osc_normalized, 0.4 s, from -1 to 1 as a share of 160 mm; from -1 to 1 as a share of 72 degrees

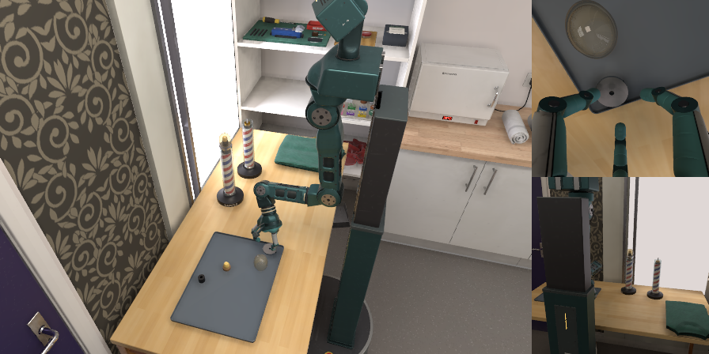R 252 51 52, 5 -1 -100, 66 -75 4, 68, tips 0 -42 152, 36 21 152, -36 21 152. Base. Camera -56 1059 1271, 23 -73 -64, -96 -29 -1

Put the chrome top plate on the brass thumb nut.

[-0.055, 0.053, -0.052, -0.003, 0.027, 0.025, 0.09, 0.000, 0.000, 0.000, 0.000, 0.000, 0.000, 0.000, 0.000, 0.000, 0.000, 0.000, 0.000]
